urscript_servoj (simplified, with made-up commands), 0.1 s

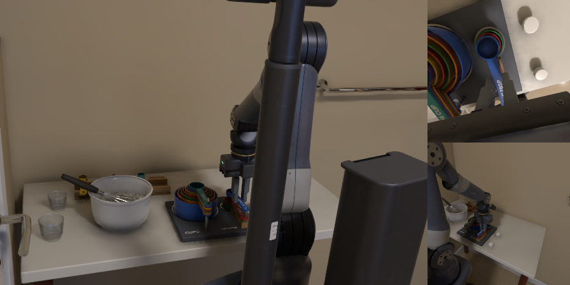R joints 18 12 114 -1 54 -4, 344 -93 917, -1 -1 -100, -23 -97 1, 15. Torso joints 445. Base. Camera -577 593 1491, 79 -51 -35, -52 -85 7
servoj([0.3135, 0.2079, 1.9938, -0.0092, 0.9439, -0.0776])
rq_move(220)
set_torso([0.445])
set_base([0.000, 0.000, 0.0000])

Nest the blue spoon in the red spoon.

servoj([0.3138, 0.2190, 1.9992, -0.0094, 0.9282, -0.0773])
rq_move(236)
